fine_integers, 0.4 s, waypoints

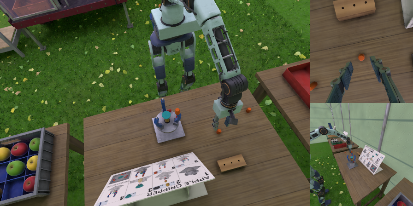R 709 37 938, 13 0 -99, 5 -100 0, 49. Base. Camera 958 -258 1725, -51 2 -86, 23 96 -12
70896,3686,93822,-31325,-825,-2028,4923,0,0,0

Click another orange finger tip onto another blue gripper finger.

70896,3686,93422,-31320,-816,-2125,4920,-1,1,0
